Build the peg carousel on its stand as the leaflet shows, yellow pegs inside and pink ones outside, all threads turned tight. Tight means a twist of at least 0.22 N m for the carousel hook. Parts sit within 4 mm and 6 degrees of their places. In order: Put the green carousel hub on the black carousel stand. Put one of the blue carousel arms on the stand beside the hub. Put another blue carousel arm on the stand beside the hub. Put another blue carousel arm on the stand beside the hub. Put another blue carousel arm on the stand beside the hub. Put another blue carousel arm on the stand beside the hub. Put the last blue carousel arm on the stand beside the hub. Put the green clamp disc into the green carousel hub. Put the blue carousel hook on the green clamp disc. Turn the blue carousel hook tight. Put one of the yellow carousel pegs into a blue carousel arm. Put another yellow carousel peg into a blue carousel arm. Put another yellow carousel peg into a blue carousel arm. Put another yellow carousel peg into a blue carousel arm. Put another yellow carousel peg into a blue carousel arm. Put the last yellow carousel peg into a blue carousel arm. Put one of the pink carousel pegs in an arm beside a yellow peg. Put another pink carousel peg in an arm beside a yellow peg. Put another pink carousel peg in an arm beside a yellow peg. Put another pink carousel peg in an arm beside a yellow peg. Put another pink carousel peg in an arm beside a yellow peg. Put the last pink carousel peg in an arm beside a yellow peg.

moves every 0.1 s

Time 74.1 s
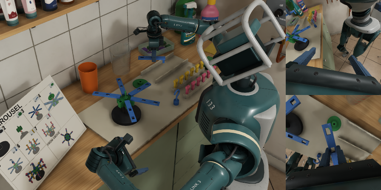C539 R509728594501600501500499600021e584692602 L493729446553560561548538421110e511685355

R467499452499484500500
R467500452499484500500
R467500453500484500500
R467500451500483500500
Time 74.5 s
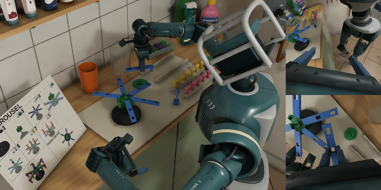C539 R495728572502600501475500597021e565692599 L493729446553560561548538421110e511685355

R467500452500483500500
R467500452500483501500
R467500452500484501500e457495475
R467500452500484500500e461488473
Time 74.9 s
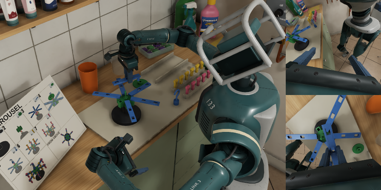C539 R480728551502600501451500587021e545691589 L493729446553560561548538421110e511685355

R467500452499484500500e462486469
R467502453499484501500
R471511458500486501500
R478520467500489501500
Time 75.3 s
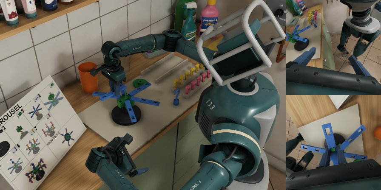C539 R467731531501600501432500573021e529688574 L493729446553560561548538421110e511685355

R487525481500493501500
R494523493500497500500
R499514499
R500505500
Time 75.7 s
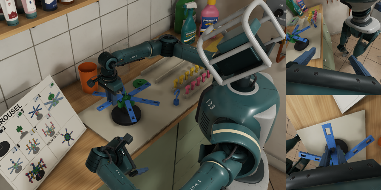C539 R465739527501600501429500570021e525692570 L493729446553560561548538421110e511685355

hold
hold
R500498501498499501500
R500498501496499502500
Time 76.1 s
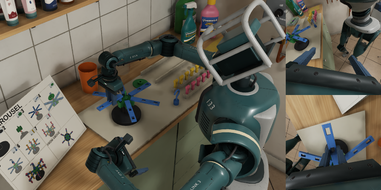C539 R465739527500600499428501570021e526692571 L493729446553560561548538421110e511685355

R500502501496499501500
R500507500
R500513500500500500500
R500517500
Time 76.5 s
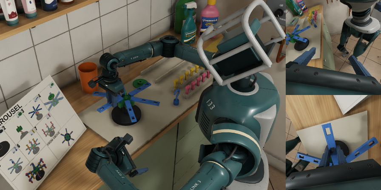C539 R465743527500600497428502569021e527694572 L493729446553560561548538421110e511685355

R500513500
R500507500
hold
hold
hold
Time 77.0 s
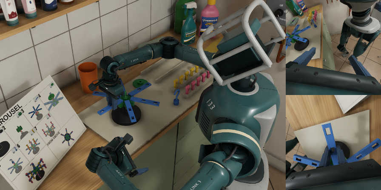C539 R465745527500600497428502569021e527696572 L493729446553560561548538421110e511685355

R500501500500500500517
hold
hold
hold
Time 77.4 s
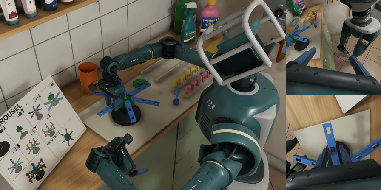C539 R465746527500600497428502569038e527696572 L493729446553560561548538421110e511685355

hold
hold
R500489500
R501478502
R505472512500497500500
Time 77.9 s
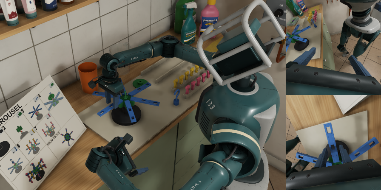C539 R465741528500600497428502569038e527694572 L493729446553560561548538421110e511685355

R511472525500493500508
R515482538500489500500
R519493548500487500500
R521499551501486499500
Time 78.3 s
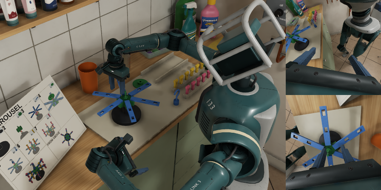C539 R470733540500600497420501559046e536691582 L493729446553560561548538421110e511685355

R521500552501486499500
R521500552501486500500
R521501552501486500500
R520502551501486500500
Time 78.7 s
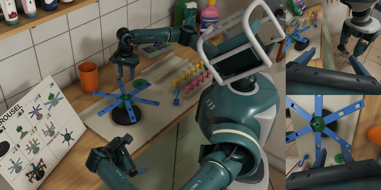C539 R480733567500600499408501538046e550692592 L493729446553560561548538421110e511685355

R520505550501486499500
R520513548500487499500
R519521546500488500500
R516531541501489500500
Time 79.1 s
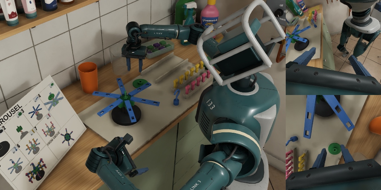C539 R489738588500600499402501519046e563694598 L493729446553560561548538421110e511685355

R514539535501490500500
R511542528501492500500
R509541522501494500500e509507502
R506535514
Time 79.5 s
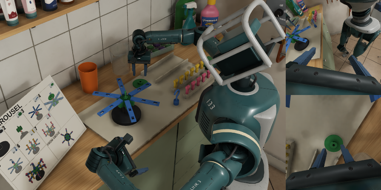C539 R494756602501600500400501506046e569698600 L493729446553560561548538421110e511685355

R503524507500498501500
R501512503
hold
R500500499
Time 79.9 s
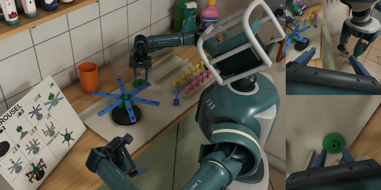C539 R495763604500600500400500504046e570700600 L493729446553560561548538421110e511685355

hold
R500501500
R498506499
R497511498
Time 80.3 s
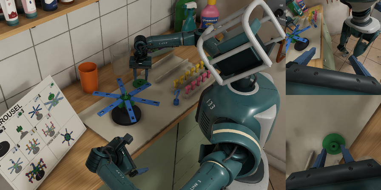C539 R494764603500600500400500504046e569700599 L493729446553560561548538421110e511685355

R498513499
R500512500
R500507500
hold
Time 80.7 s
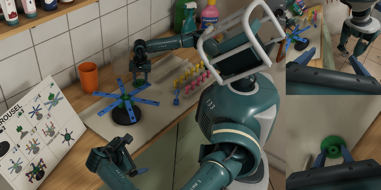C539 R494769603500600500400500504046e569702599 L493729446553560561548538421110e511685355

R500500500
R500500500500500500460
R500500500500500500460
R500500500500500500460
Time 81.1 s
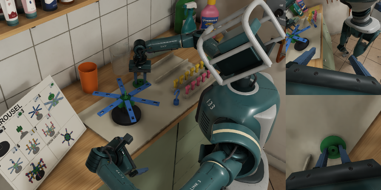C539 R494769603500600500400500504030e569702599 L493729446553560561548538421110e511685355

R500500500500500500466
hold
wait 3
R500489499
R499476496
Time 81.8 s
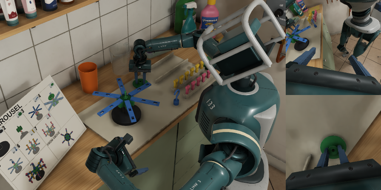C539 R494767603500600500400500504028e569701599 L493729446553560561548538421110e511685355

R497463490
R496456483
R494451478
R493452474
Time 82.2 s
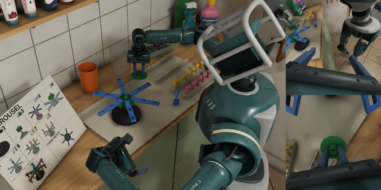C539 R492749596500600501400500504028e568696599 L493729446553560561548538421110e511685355

R491455467
R489463460
R487474454499500499500e477488491
R487485449
